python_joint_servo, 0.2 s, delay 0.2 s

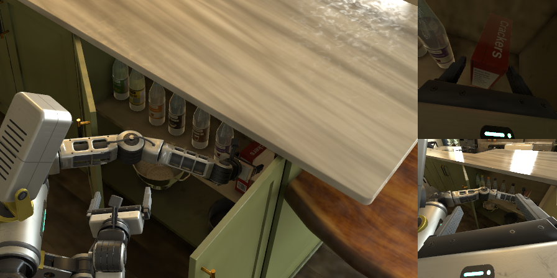R joints 79 39 -15 114 -63 77 -8, 325 -90 1011, 12 97 -22, 98 -8 19, 110. L joints 86 16 -99 36 -146 68 88, 732 351 650, 56 67 -49, 77 -64 0, 85. Torso joints 64. Camera 364 -1039 2117, 12 71 -69, 99 -10 6
right.servo_j([1.379, 0.687, -0.254, 1.990, -1.107, 1.340, -0.139])
right.gripper.move(0.110)
left.servo_j([1.501, 0.286, -1.721, 0.628, -2.555, 1.187, 1.537])
left.gripper.move(0.085)
torso.move(0.064)

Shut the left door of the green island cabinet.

left.servo_j([1.615, 0.188, -1.816, 0.787, -2.512, 1.588, 1.733])
